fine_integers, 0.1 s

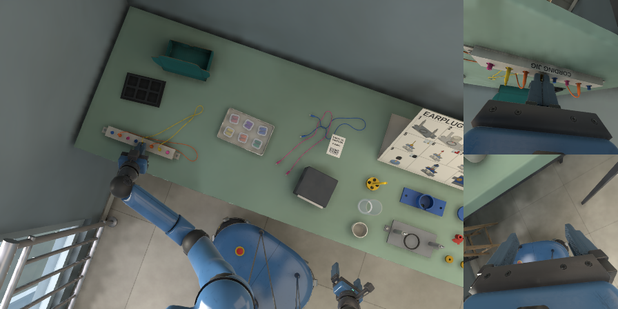R 297 -184 765, 48 8 -87, -2 -99 -10, 94. L 250 720 841, 61 30 -73, -42 91 1, 5. Base. Camera 302 350 2245, 8 6 -99, 57 -82 0
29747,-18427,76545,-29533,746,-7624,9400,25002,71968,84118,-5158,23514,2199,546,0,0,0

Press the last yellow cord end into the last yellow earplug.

29792,-18281,76607,-29555,738,-7623,9400,24925,71923,82930,-5289,23766,2045,46,9,-10,2
